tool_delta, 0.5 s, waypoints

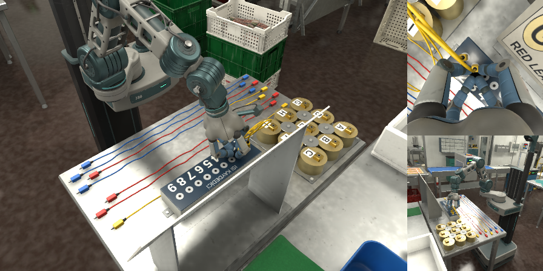R 80 653 593, 30 95 1, -73 23 -65, 13, tips 0 -21 155, 20 0 155, 0 12 151, -12 0 152. Base. Camera 717, 0 71 71, 100 1 0

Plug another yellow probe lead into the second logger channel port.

R503496474500500500498t500502500i498500500m500499500r501500500 B500500500
